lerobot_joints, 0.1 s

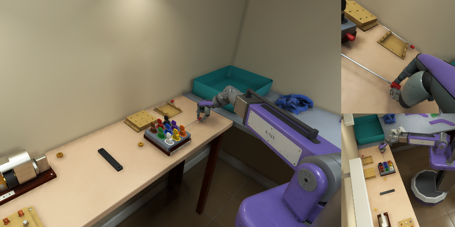R joints 9 84 74 29 -52 -38, 700 -11 31, 3 11 -99, 94 33 6, 0, tips 15 37 122, 16 61 122, 7 33 70, -8 29 65, -17 31 57. Torso joints 644. Base. Camera -134 577 684, 76 -37 -54, -39 -92 8
{"j1.pos": 8.9, "j2.pos": 84.1, "j3.pos": 74.1, "j4.pos": 28.6, "j5.pos": -52.3, "j6.pos": -38.0, "grip.pos": 0, "thumb_x.pos": 14.8, "thumb_y.pos": 36.9, "thumb_z.pos": 121.5, "index_x.pos": 16.0, "index_y.pos": 60.5, "index_z.pos": 121.9, "middle_x.pos": 6.9, "middle_y.pos": 32.7, "middle_z.pos": 70.2, "ring_x.pos": -7.6, "ring_y.pos": 28.6, "ring_z.pos": 64.5, "little_x.pos": -16.8, "little_y.pos": 31.0, "little_z.pos": 56.7, "t1.pos": 644.1, "forward.pos": 0.0, "left.pos": 0.0, "turn_left.pos": 0.0}

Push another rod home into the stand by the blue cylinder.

{"j1.pos": 8.4, "j2.pos": 84.1, "j3.pos": 70.9, "j4.pos": 28.4, "j5.pos": -52.0, "j6.pos": -37.5, "grip.pos": 0, "thumb_x.pos": 16.2, "thumb_y.pos": 49.8, "thumb_z.pos": 116.5, "index_x.pos": 17.8, "index_y.pos": 47.7, "index_z.pos": 118.1, "middle_x.pos": 6.8, "middle_y.pos": 32.2, "middle_z.pos": 70.8, "ring_x.pos": -7.8, "ring_y.pos": 28.9, "ring_z.pos": 63.5, "little_x.pos": -16.3, "little_y.pos": 30.5, "little_z.pos": 58.1, "t1.pos": 644.1, "forward.pos": 0.0, "left.pos": -0.1, "turn_left.pos": 0.0}
